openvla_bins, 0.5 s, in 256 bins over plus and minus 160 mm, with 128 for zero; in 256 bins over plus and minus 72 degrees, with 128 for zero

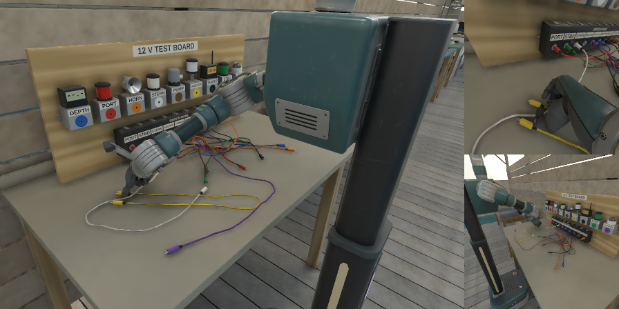R -327 107 916, -49 79 36, -8 -46 89, 11, tips 17 29 107, 17 65 108, 6 44 74, -10 41 66, -21 39 60. Base. Camera 557, 5 -89 -46

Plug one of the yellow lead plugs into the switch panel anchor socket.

119 140 141 128 128 128 33 128 128 128 128 129 129 128 128 128 128 128 128 128 128 128 128 128 128
